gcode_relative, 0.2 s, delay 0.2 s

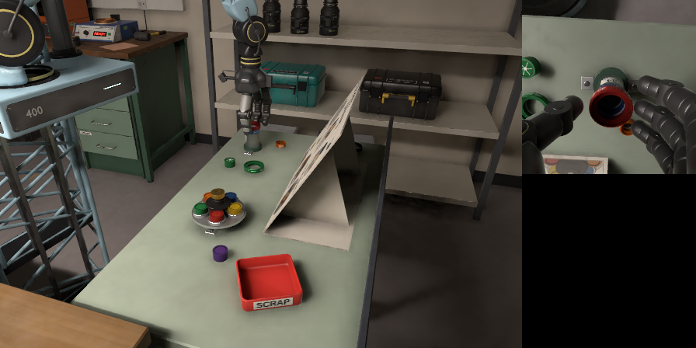R 359 499 91, 0 -1 -100, -20 98 -1, 59, tips 0 -42 176, 30 40 178, 0 40 178, -30 40 178. Camera 960 -489 553, -44 76 -49, 87 50 -1

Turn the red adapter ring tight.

G91 G1 X1.1 Y0.3 Z0.0 A0.3 B-0.1 C23.5 S59.4
